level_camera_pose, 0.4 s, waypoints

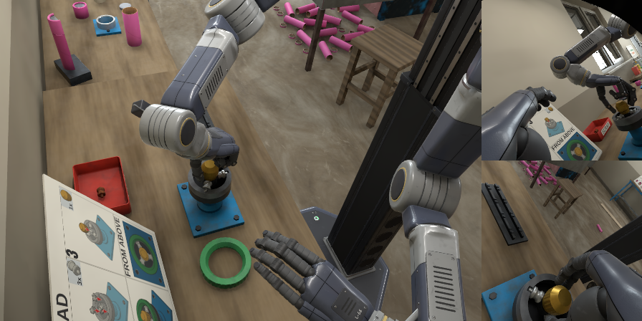R -25 624 523, 0 100 0, 62 0 78, 42, tips 15 18 124, 24 75 126, 7 76 125, -10 41 66, -21 39 60. L 109 555 265, -53 65 54, 58 74 -33, 96, tips 15 26 114, 21 -121 115, 4 -121 116, -13 -121 112, -29 -118 92. Base. Camera 761, 5 75 66, 100 -6 0
R494656381500600500562500578042t500500500i500500500m500500500r500500500l500500500 L527639316447565554558574467096t500500500i500500500m500500500r500500500l500500500 B500500500

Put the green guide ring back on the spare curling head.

R494656381500600500562500578033t500505500i500495500m500493500 Lt500501499
